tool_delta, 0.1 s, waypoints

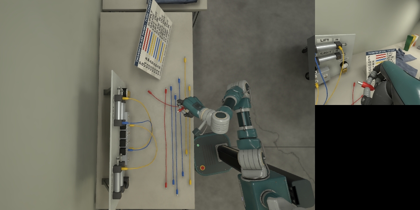R 109 937 49, -38 92 -10, -51 -12 85, 0, tips 18 35 106, 19 56 108, 7 45 63, -10 43 56, -21 38 54. Camera 1320, 0 100 7, 100 0 0

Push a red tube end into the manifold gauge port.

R475543495490497518501t503521487i504480486m500500500r500499500l500501499
